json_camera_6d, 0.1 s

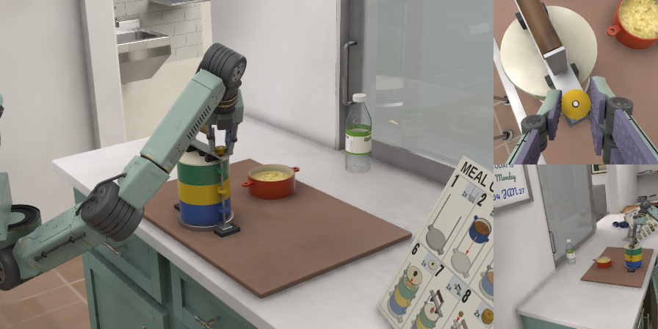R -58 -47 1685, -5 62 79, 99 -9 14, 25. Base. Camera 1819, -3 -93 -36
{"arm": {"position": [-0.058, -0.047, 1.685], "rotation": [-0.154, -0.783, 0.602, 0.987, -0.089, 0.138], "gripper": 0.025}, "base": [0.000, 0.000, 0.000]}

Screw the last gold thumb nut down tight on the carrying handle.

{"arm": {"position": [-0.059, -0.047, 1.685], "rotation": [-0.021, -0.791, 0.611, 0.999, -0.033, -0.009], "gripper": 0.000}, "base": [0.000, 0.000, 0.000]}
